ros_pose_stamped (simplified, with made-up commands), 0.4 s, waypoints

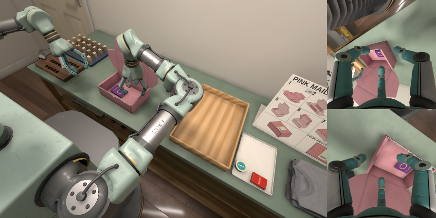R 472 4 137, 1 1 -100, 5 100 1, 79, tips 0 -47 146, 41 24 147, -41 24 146. L 402 299 161, 0 -50 -87, 1 87 -50, 62, tips 0 39 146, 34 -19 146, -34 -19 146. Base. Camera 75 -343 680, 54 25 -80, 50 -86 7
right_pose: {position: {x: 0.4720, y: 0.0042, z: 0.1374}, orientation: {x: 0.027, y: 1.000, z: 0.003, w: 0.003}}
right_gripper: {position: 0.0788}
right_thumb: {thumb_x: 0.0000, thumb_y: -0.0472, thumb_z: 0.1461}
right_index: {index_x: 0.0409, index_y: 0.0239, index_z: 0.1465}
right_middle: {middle_x: -0.0412, middle_y: 0.0238, middle_z: 0.1464}
left_pose: {position: {x: 0.4024, y: 0.2986, z: 0.1610}, orientation: {x: 0.003, y: 0.966, z: -0.259, w: 0.000}}
left_gripper: {position: 0.0621}
left_thumb: {thumb_x: 0.0000, thumb_y: 0.0391, thumb_z: 0.1465}
left_index: {index_x: 0.0337, index_y: -0.0194, index_z: 0.1462}
left_middle: {middle_x: -0.0340, middle_y: -0.0193, middle_z: 0.1465}
base: {forward: 0.0000, left: 0.0000, turn_left: 0.000}

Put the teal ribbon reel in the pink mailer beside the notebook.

right_pose: {position: {x: 0.4587, y: -0.1803, z: 0.1354}, orientation: {x: 0.007, y: 1.000, z: -0.001, w: -0.002}}
right_gripper: {position: 0.0790}
right_thumb: {thumb_x: 0.0000, thumb_y: -0.0467, thumb_z: 0.1462}
right_index: {index_x: 0.0415, index_y: 0.0247, index_z: 0.1465}
right_middle: {middle_x: -0.0412, middle_y: 0.0244, middle_z: 0.1463}
left_pose: {position: {x: 0.4023, y: 0.2990, z: 0.1610}, orientation: {x: 0.003, y: 0.966, z: -0.258, w: 0.000}}
left_gripper: {position: 0.0622}
left_thumb: {thumb_x: 0.0000, thumb_y: 0.0392, thumb_z: 0.1465}
left_index: {index_x: 0.0336, index_y: -0.0195, index_z: 0.1462}
left_middle: {middle_x: -0.0336, middle_y: -0.0194, middle_z: 0.1466}
base: {forward: -0.0001, left: 0.0001, turn_left: 0.000}
